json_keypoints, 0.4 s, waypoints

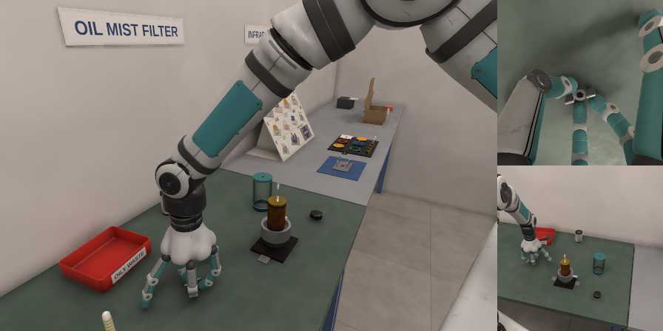R 558 269 17, 0 0 -100, -99 -12 0, 21, tips 0 -19 146, 93 -30 143, 11 15 146, -11 14 145, -92 -30 143. Base. Camera 152 486 483, 67 -62 -40, -67 -74 1
{"arm": {"points": [558.3, 269.8, 137.0, 578.3, 271.9, 16.9, 537.3, 267.1, 17.1], "thumb": [0.0, -19.0, 145.5], "index": [92.8, -30.4, 143.4], "middle": [10.7, 15.3, 145.7], "ring": [-11.1, 14.4, 145.2], "little": [-92.3, -30.1, 143.3]}, "base": [0.0, 0.0, 0.000]}

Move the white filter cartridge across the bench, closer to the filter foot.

{"arm": {"points": [564.4, 263.7, 181.5, 606.8, 261.4, 62.6, 528.9, 270.0, 60.5], "thumb": [0.0, -39.0, 146.3], "index": [111.4, -36.1, 130.1], "middle": [22.1, 31.2, 146.5], "ring": [-22.0, 31.2, 147.0], "little": [-111.0, -35.8, 130.4]}, "base": [-0.1, -0.2, 0.000]}
